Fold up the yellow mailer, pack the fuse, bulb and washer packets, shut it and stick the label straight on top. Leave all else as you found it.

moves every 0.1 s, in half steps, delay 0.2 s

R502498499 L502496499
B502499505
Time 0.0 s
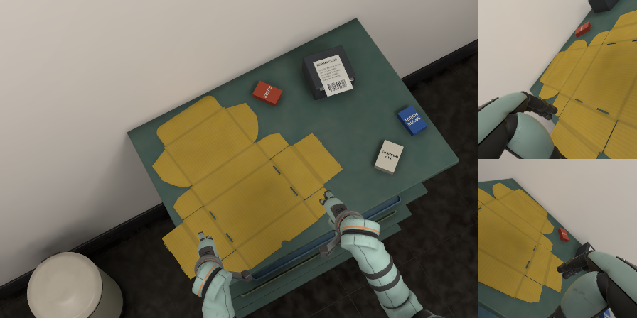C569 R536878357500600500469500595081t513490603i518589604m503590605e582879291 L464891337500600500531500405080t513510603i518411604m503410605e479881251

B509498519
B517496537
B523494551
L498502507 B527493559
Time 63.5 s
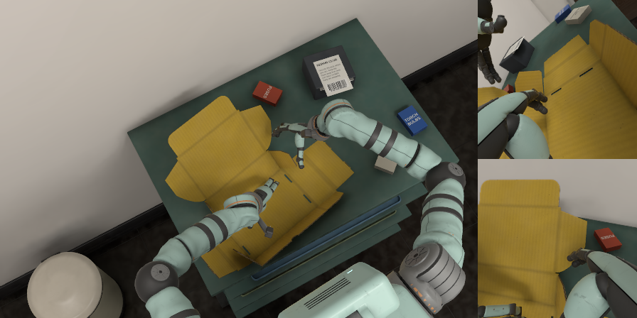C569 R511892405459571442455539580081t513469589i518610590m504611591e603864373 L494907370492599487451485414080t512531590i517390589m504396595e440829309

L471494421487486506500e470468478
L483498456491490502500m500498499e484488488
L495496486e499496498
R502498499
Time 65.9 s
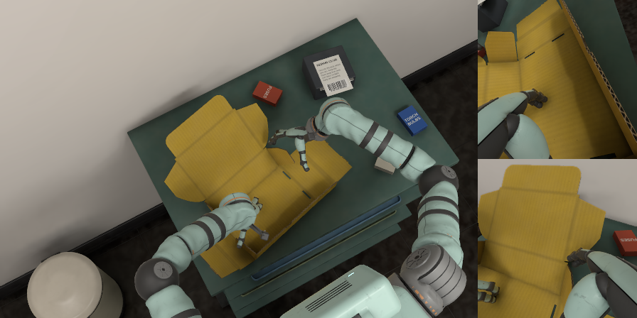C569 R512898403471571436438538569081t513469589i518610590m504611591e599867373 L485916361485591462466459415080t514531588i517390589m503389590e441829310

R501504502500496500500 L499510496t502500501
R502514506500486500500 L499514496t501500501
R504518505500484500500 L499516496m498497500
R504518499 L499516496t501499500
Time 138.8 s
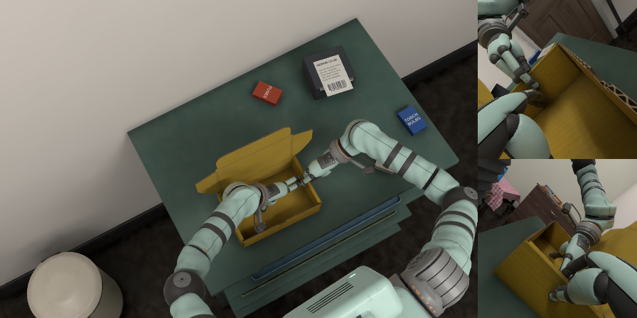C569 R528911392475596490412473461000t511544603i515560605m505539553e613874362 L506922383506600504418508443080t513531589i517388588m503387589e452853310

Li503494496m500502502
Rt504516492 L503496503i503495497m499503503
Rt504516493 Li503496497m499503502
Li503496497m499502501
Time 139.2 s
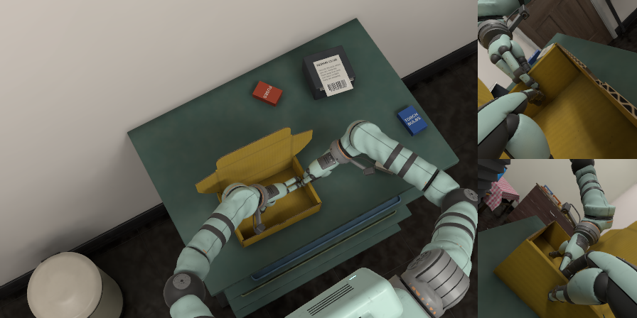C569 R527911392474596491412472461000t511543603i515560605m505539553e613874362 L506922382507600505418508443080t513531589i518387588m504388590e452854309

Ri500490498 Li503497497
R497530497t503511496i500493499 L498496501500498500500
R497520497t501503499i500498500m500499500 L486494496497486503500i503497497e483468504
R497512497t500499500i500501500m500500501 L474492491495476507500i502498498
R497510497t500499500i500501500m500500501 L470492487497474505500i499503502
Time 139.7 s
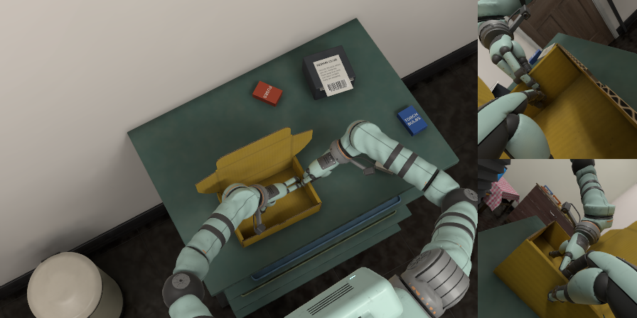C569 R528911392474596490412473461000t511543604i514561605m505540553e613874362 L505921382506600504421507439080t513531589i520385586m503389591e450851310

Rt500498500i500502500m500500501 L469492482497472503500i498504503
Rt500498500i500502500m501500500 L467496478497470503500i498504503
Rt500488500i500507500m500500502 L467500478494470502500
Rt501479500i499513500m500497505 L469502477494472502500
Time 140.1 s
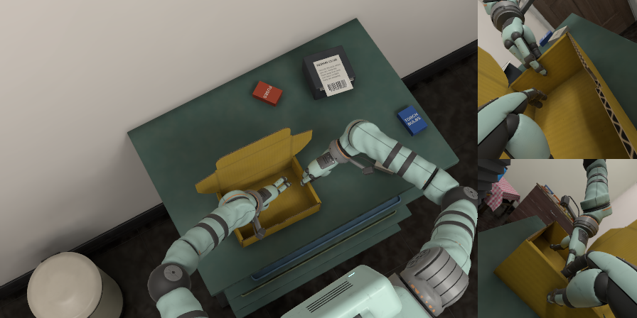C569 R527911392475596490412473461000t511540604i514563605m505540554e613874362 L497921379501600503436503423080t513531589i519389588m503389591e445837311

Rt502473500i499517500m500496507 L471502482496476501500
Rt501477500i499511500m500498507 L482508489498486501500
Ri499504500m500501507 L493514495500494500500
Rt500493500i499498500m500500506 L502516499e507510502
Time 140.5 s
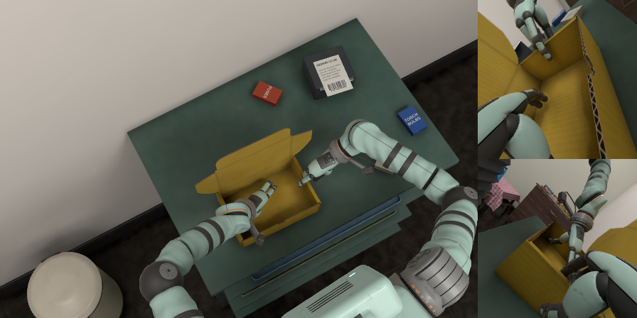C569 R527911392475596490412473461029t512516604i513579606m505536559e613873362 L492922375500600500449500414080t513531589i518390589m503389591e442835310

R499502498i500496500m500500506 L502514499
R496474495i500496500m500500505 L500516497
R495446497500500497500i500496500m500500503 L500518497
R507434502502504496500i500496500m500500498 L499516496m500504503
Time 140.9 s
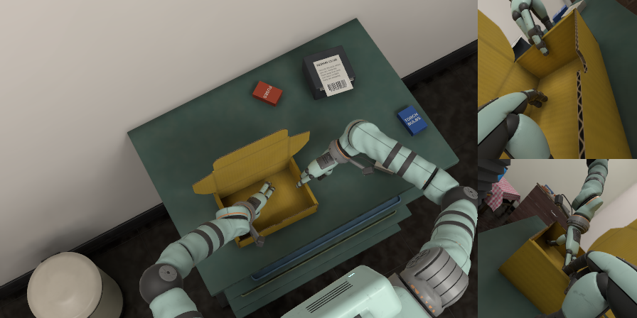C569 R527908392476597490411474461035t512509604i513576606m505537567e613873363 L492925376501600501450501413080t513532588i518389589m503386588e442837310

R522440507502512493500i500495500m500500496e528468508 L499516496i499501501
R541450517502518490500m500500496 Lt499499501m501506504
R547464520504520489500 Lm501507505
R529482512502512493500 Lm501508506
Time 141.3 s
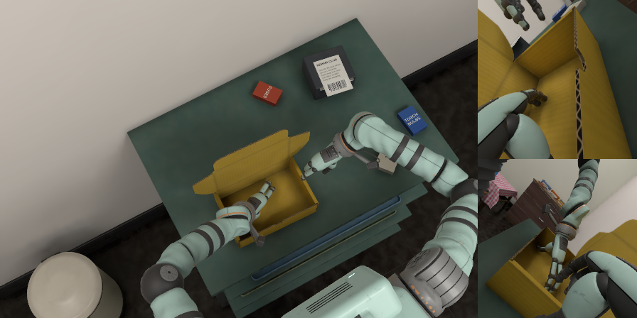C569 R532897394480598493407479468032t512509604i513571606m505537563e619865364 L492925376500600501450501413080t513532588i518389589m503386588e443837310

hold
Lt499499502i500502502m501509507
R497498500 Lm501510507
Rt500499500
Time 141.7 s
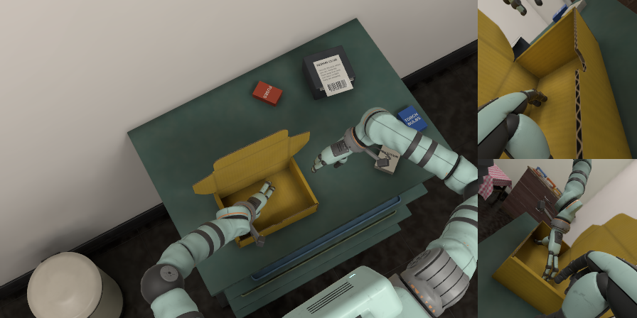C569 R536895395483598495405482473032t512509604i513570606m505536563e623862364 L492924376501600501450501413080t513532588i518389589m503386588e443837310

Rt500493501i500509499m500502506 Lm501511507
Rt500480498i502523494m498515524 Li499502501
Rt499469492i504533489m498546534 Lm501512507
Rt500470487i505529487m498565523 Lt499498502
Rt500477486i503520488m500561504 Lm501513507
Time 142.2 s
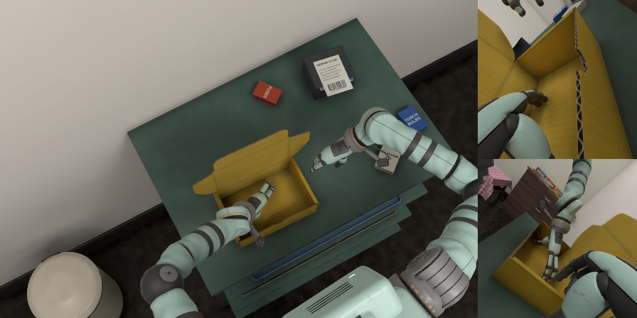C569 R536895395483598495405482473054t512497604i514585603m504542578e623862364 L492924376501600501450501413080t513532588i518390590m503386589e442838310

Rt501489491i502509493 Lm501514507
Lt498498502
Rt501498498 Lm501515508
R502496506500502503500t500503502i500496503m500496503 Li500501501
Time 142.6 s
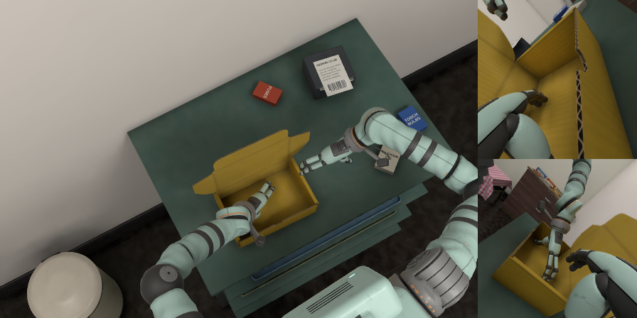C569 R536895395483598495405482473081t513470591i518609590m503609591e623862364 L492924376501600501450502413080t513532588i518390590m503387589e442838310

R511494522496506517500t500509507i500491507m500490508 Lm501516508
R519494534494510529500t500511509i500489509m500489509 Lt498497503
R521494540492510533500t500509506i500489508m500489508 Lm501517508
R520494541492510533500t500506503i500488507m500488507
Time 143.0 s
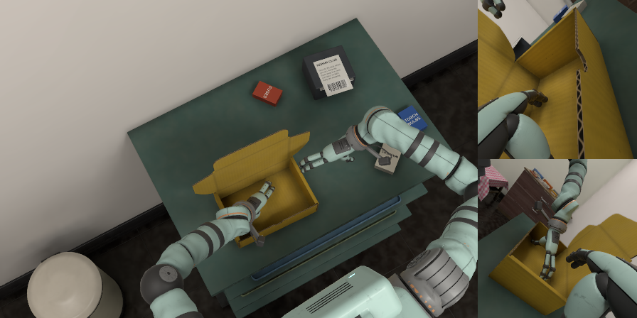C569 R538894400471595494407470478081t513476596i518602596m503602597e624865361 L492924376501600501450502413080t513532588i518390590m503387589e442838310

R513496539493512535500t500504502i500487507m500488506 Lm501517508
R506500540495512534500t500504502i500489505m500488503 Lm501518508
R495502546495512531500t500505503i500489503m500489502
R478502551495512525500t500507503i500490501m500488500
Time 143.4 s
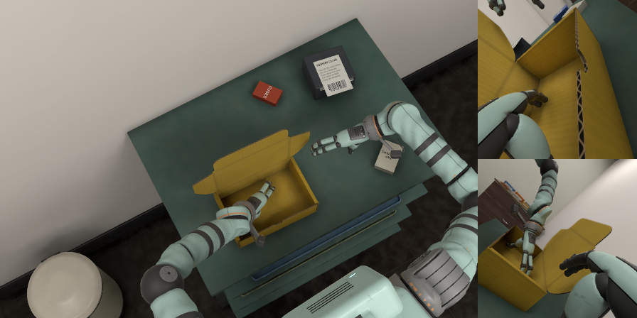C569 R541893409446584492417446487081t513483600i518589604m504588605e621872357 L492924376501600502450502413080t513532588i518390590m503387590e442838310

R451502551499508514500t500507503i500489500m500488500 Lm501518509
R437502531t500510503i500489500m500488500 Lt498497504i499500500
R452500481t500510502i500489500m500493500
R477498440t500509501i500495500m500495500 Li500500499
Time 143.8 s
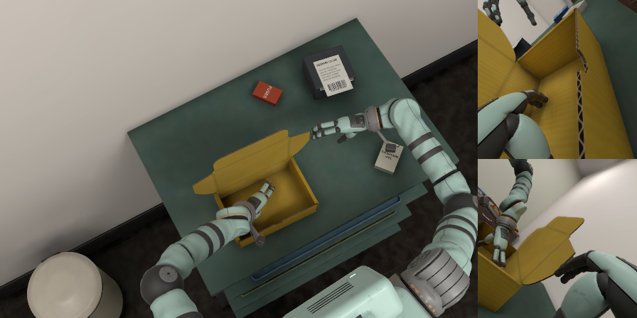C569 R532894419436576494424435493070t513491604i518575605m504574605e609876361 L492924376501600502450502413080t513532588i518391590m504389590e442838309

R496498432t500511500i500496500m500496500 Li501499499
R500498439t500511500m500497500 Lt497497503
R491500444t500510500
R481500448t500504500i501496500m500497500 Lt498497502
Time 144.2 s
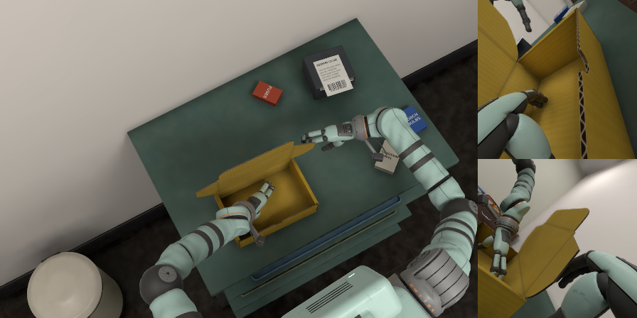C569 R529893406436577495424436493051t513504605i517567605m504568605e615880353 L492924376501600502450502413080t512531590i518390590m505390591e442838309

R472500456t501514499i501492499m500494499 Lt499497502m498514507
R465498466t500500499i501504500m500501500
R460500479t499500500i502508501m500502500 Lt500497502m497513507
R453500488t499496500i501508501m500506501
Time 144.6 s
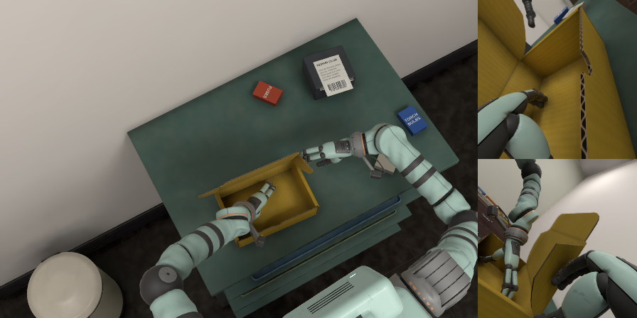C569 R525894397436577495424436493035t513514605i517559605m503563605e617882349 L492924376501600503450503414080t511531589i518390589m506391591e442838309

R449500499m501507501 Lm498511507
R453500509m501506501 Lt502497503
R462498517m501506501 Lm497511507
R470498521 Lt502497503m497510506
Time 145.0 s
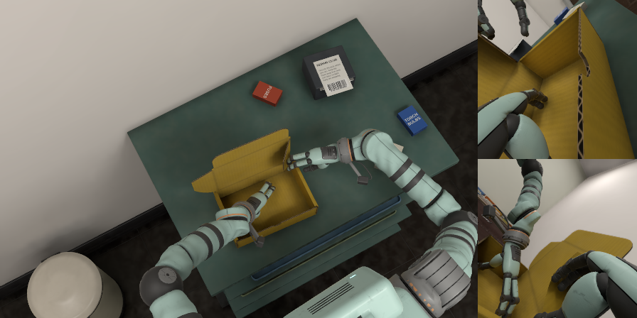C569 R515894396436576494424436493044t512511604i518568606m504567605e610884352 L492924376501600503450503414080t511531588i518390589m505392592e442838309

R477498520 Lt503497503
R485500516m499503500 Lm497509506
R491498508
R497498503 Lt503498503m498508506
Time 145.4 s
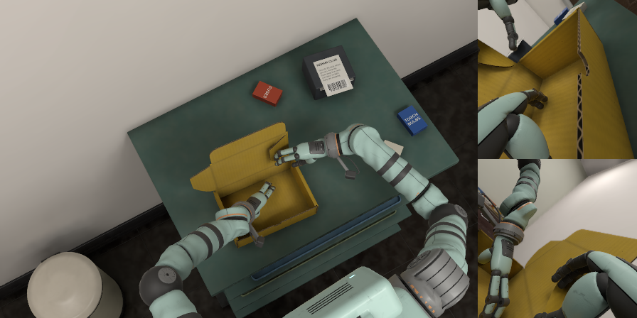C569 R510894400436577494424436493045t512511604i518568606m505569606e605883356 L492924376501600503449503414080t511531589i518390589m504392592e442838309

Rm499501500
Lt504498503m498508505
Rm499500500 Lm499508505
Lt504498502m499507505
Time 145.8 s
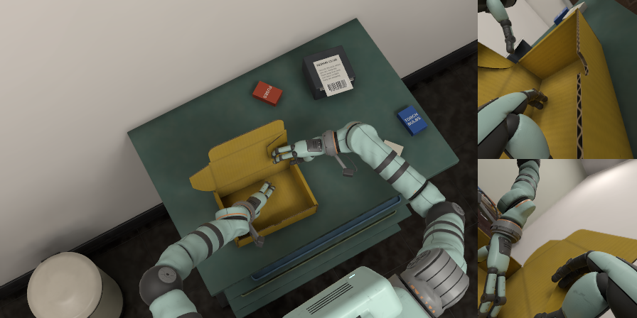C569 R510894400436577494424436493045t512511604i518568606m504570605e605883356 L492924376501600503450503414080t512531590i518390589m503391592e442838309

R498500504t500494500i500505500m499506500
R497500508t500489500i500511500m498513500
R504498499t500484500i500516500m498520499 Lm499507504
R525498471500504500500t501482498i500514499m498525497 Lt504499501m499506504
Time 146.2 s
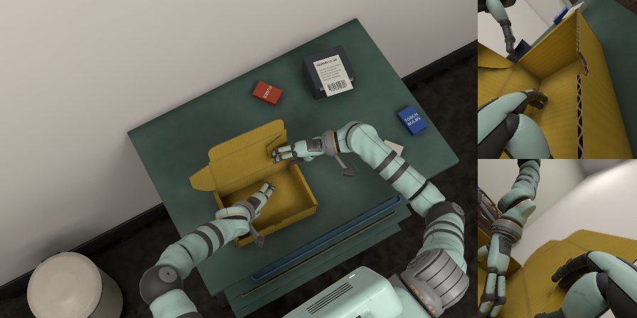C569 R510894401436577494424436493054t512506605i518573606m503573605e605883356 L492924376501600502449503414080t512531590i518390589m503391592e442838309

R543498458t501483496i500516495m499527493
R552498468t500483493i500517491m500524488
R553500485t501482490i500518489m500525481 Lm499505504
R552500499t499483488i500518488m500520480
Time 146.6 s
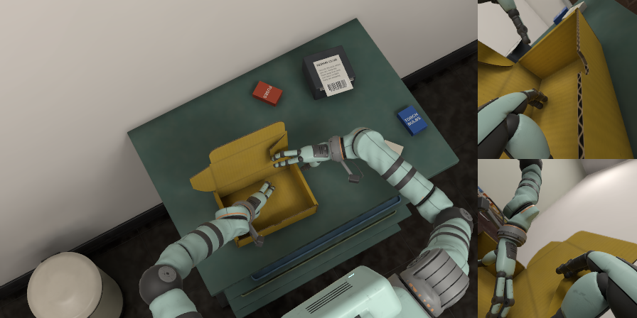C569 R518894394436577496424436494081t513486601i518591604m503603599e614884350 L492924376501600502449502414080t513531589i518390589m503390591e442838310

R542498493499504493500t500489491i500512490m500515481 L498500494496500501500t504499501
R522496462500512482500i500508493m500507489 L495456494496504501500
R504492446499514472500t500498497m501501496 L489414494496512501500m500505503
R490496458501510467500m501491509 L481396487498520501500t498500499m501498498
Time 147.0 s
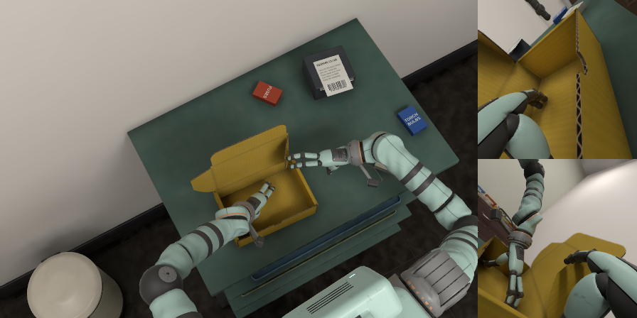C569 R527894391441581498419441498081t513469590i518609591m503624578e623881345 L491921376501600501448501414080t516531590i518390589m502394594e441833310

R480502477500506466500m501488513 L471414482500526500500t497501499m501495496
R472506490498504464500m500489512 L463452479503534497500t497501499
R469510495498504464500 L453486477503538495500
R470510497500506466500 L448506474505538493500
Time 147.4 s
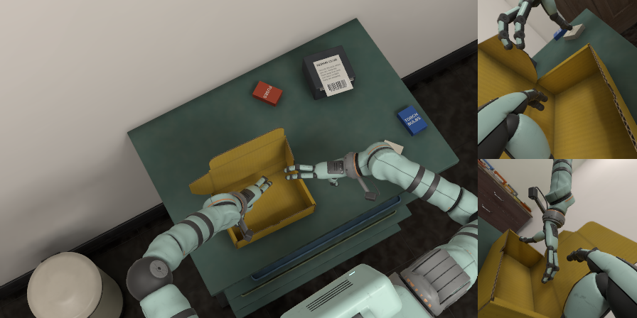C569 R525895386460592500408460503081t513469589i518610590m504615587e625871354 L487904374500600501435501424080t514531589i518390589m503391592e433822305

R478506496500506473500 L452526473505538493500m500499500
R490500495501502486500 L459550472505538493500
L469562477503530495500
L483562486503516497500
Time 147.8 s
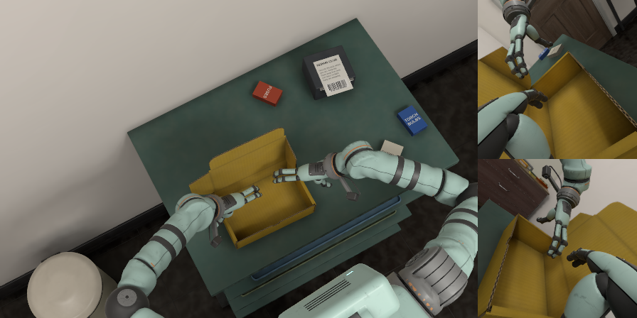C569 R519897385482598501402482506081t513469589i518610590m503611591e619867363 L476908369506600503416507446080t513531589i518390589m503389591e425842294

R502498499 L493550492500506500500
L496534495
L500522497
L502516499
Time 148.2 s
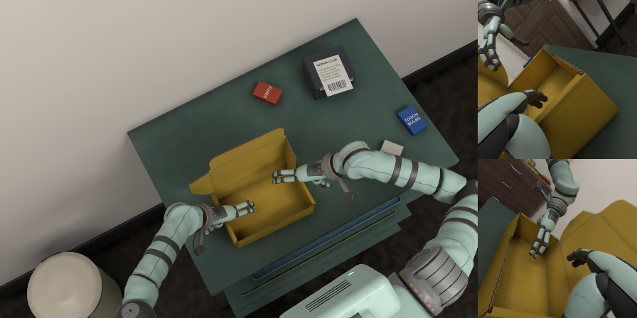C569 R520897385483598501402483506081t513469589i518610590m503611591e619867363 L473920366508600503411509456080t513531589i518390589m503389591e428852292

L502512499
hold
hold
hold
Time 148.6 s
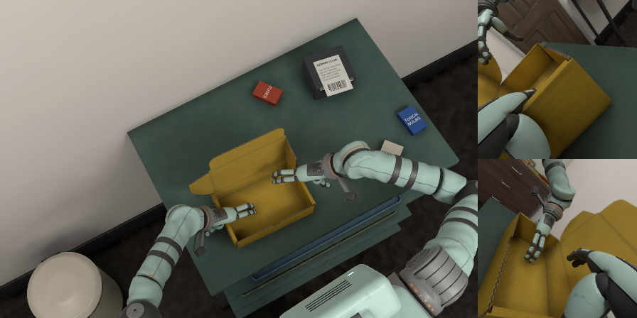C569 R520897385482598501402482506081t513469589i518610590m503611591e619867363 L473923367508600504411509456080t513531589i518390589m503389591e429853293

L497506497502500499500
hold
L499504496
R499496496 Le503500503
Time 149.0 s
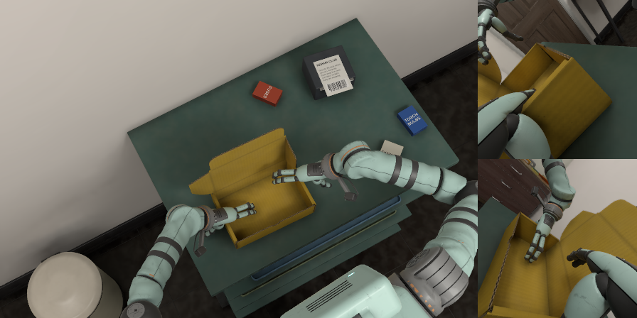C569 R520897385482598501402482506081t513469589i518610590m503611591e619867363 L473923367508600504411509456080t513531589i518390589m503389591e429854293

hold
Lt499500501
hold
hold
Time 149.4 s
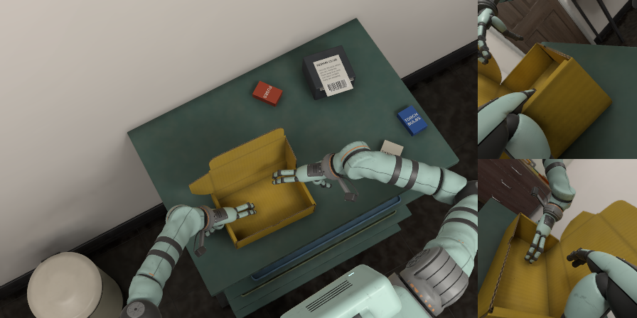C569 R520897385482598501402482506081t513469589i518610590m503611591e619867363 L473923367508600504411509456080t513531589i518390589m503389591e429853293

R474502483500486494500 L493466492502500496500t498499500
R450510467501470492500 L486426491505500493500
R443512462502464490500 L477404486507498486500t500500499
R449518462502464490500 L473404481510496481500t501500500e456468456
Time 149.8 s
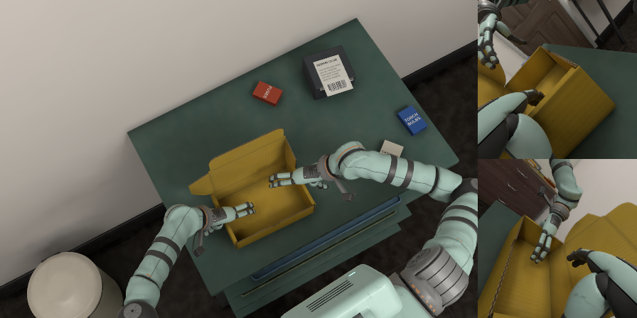C569 R515899382486599499401486495081t513469589i518610590m503611591e613868366 L471916366510599505411511456080t511531589i518390589m503389591e425849291

R460540466501468492500 L481438485507496486500
R472564474500474494500 Lt501500500
R487586485500480497500e468544475 L502494499
R499596490500486500500
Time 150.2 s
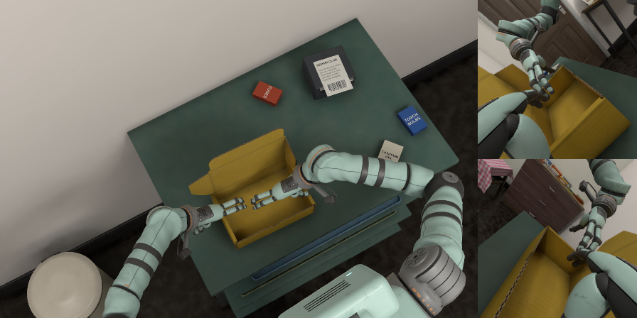C569 R505908375492600497405492471081t513468588i518610590m503611591e601872369 L468903364518598510413521454080t512531589i518390589m503389591e419844284

R497500505498500504500t500501502
hold
hold
hold
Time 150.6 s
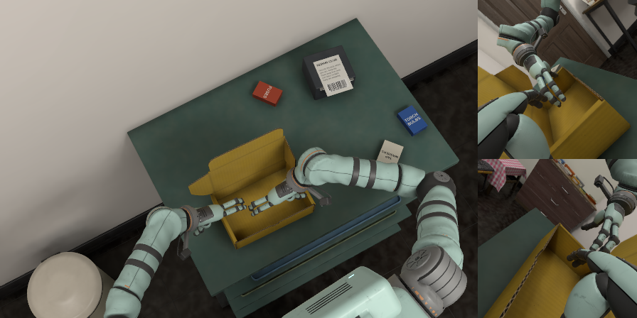C569 R505909375497600499405497469081t513468589i518610590m503611591e598871371 L468903364519598509414521454080t513531589i518390589m503389591e419844285

Rt498501501
Rt498501501 Li501506506m500505507
Lm500508507
Rt501501501 Li501513508m500514507
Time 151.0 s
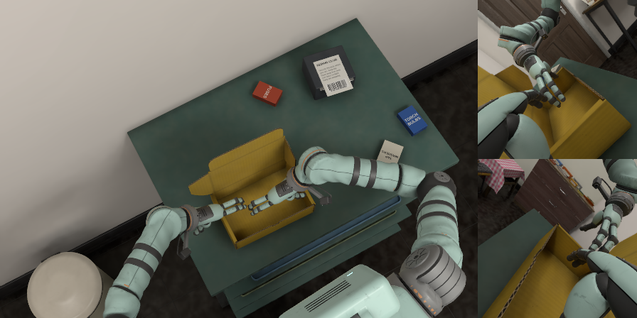C569 R505908375496600499405495469081t512469589i518610590m503611591e599871370 L468903364518598510413521454080t513531589i518390590m503390592e419844284

Li501516508m500517506
Li502514507m498510506
Li503517505m499517503
Rt501501501 Li502518504m500517502
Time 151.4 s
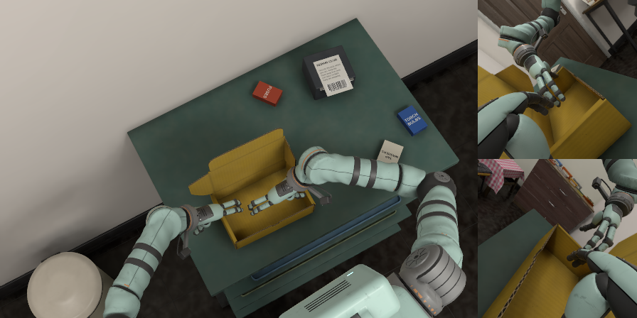C569 R505908375495600499405495469081t512469589i518610590m503611591e599871370 L468903364519598510414521454080t513531589i520409601m502407602e419844284

Li501518503m502518501
Li499518501m501517499
Li499517499m501517497
Li498517498m500516496
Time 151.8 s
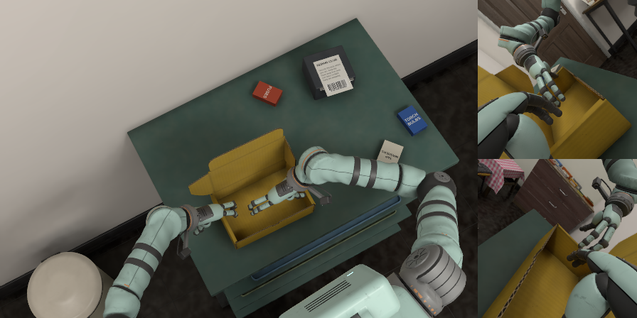C569 R505908375495600499405495469081t512469588i518610590m503611591e599871370 L468903364518598510414521454080t513531589i522428605m503427603e419844284

Li498517496m500515495
Rt501502502 Li498516495m500515493
Li498515494m501514493
Rt502502502 Li498514492m501513491
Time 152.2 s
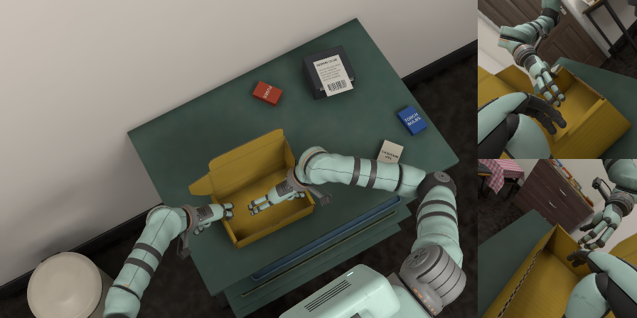C569 R505908375495600499405495469081t512469588i518610590m503611591e599871370 L468903364518598510414521454068t513531589i519452600m504449596e419844284

Li498514491m500512490
L502496499i498513490m500511490
Li498511489m500509489
L502498499i499508491m500508489
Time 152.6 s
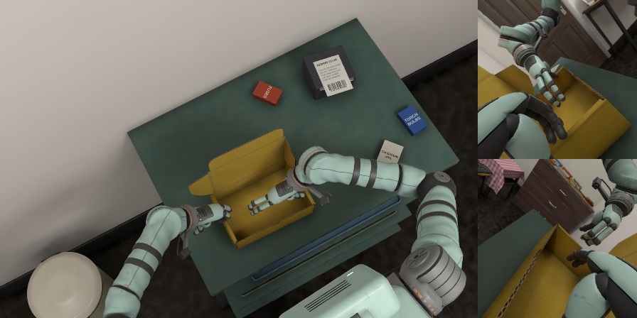C569 R505908375495600499405495469081t512469588i518610590m503611591e599871370 L468903364519598510414521454054t513531589i517467591m504462586e419844284

L502498499i499505492m500507488
Rt502502503 Li500501497m500506492
Li500501495m500504489
Li500501495m500502490
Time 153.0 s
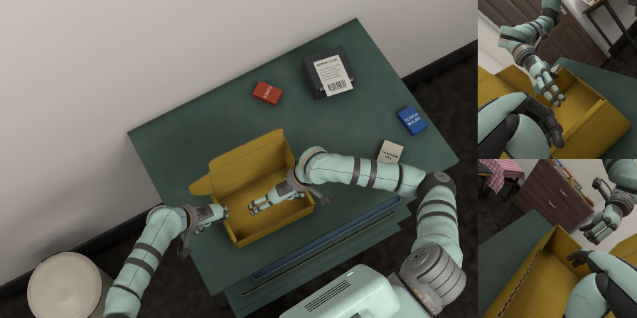C569 R505908375495600499405495469081t513469589i518610590m503611591e599871370 L468903364518598510414521454045t513531589i516475580m504472571e419844285

Li500501495
R502500499 Li500500495m500499494
Li500499495m500498495
Li500499496m500497496
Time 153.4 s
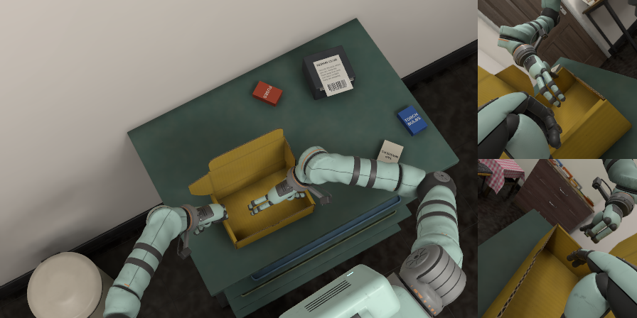C569 R505908375496600499405495469081t513469589i518610590m503611591e599871370 L468903364518598510414521454044t513531589i516476575m504473562e419844285

Li500499495m500497496
Li500499495m500497496
Li500499495m500497497
Li500498495m500497497
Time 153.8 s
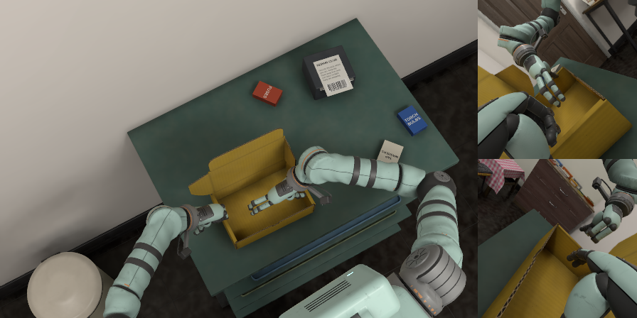C569 R505908375496600499405495469081t513469589i518610590m503611591e599871370 L468903364518598510414521454047t513531589i516474567m504469556e419844285

Li501498496
Li501498496
Rt503502502 Li501498496
R488512489500498506500 L502506499i500498496
R469532474498492510500 L502518499i500497496
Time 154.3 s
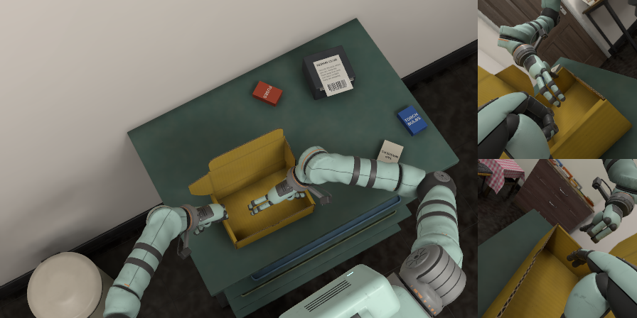C569 R505908375496600499405495469081t513469589i518610590m503611591e599871370 L468903364518598510414521454049t513531589i517471561m504466553e419844285

R461548470498492510500t500501500 L502526496i500497496
R465552475500496506500t498499498 L502528496501498502500i500497497
R470542478 L500524497i501497497
R472522480 L502520496i501497497
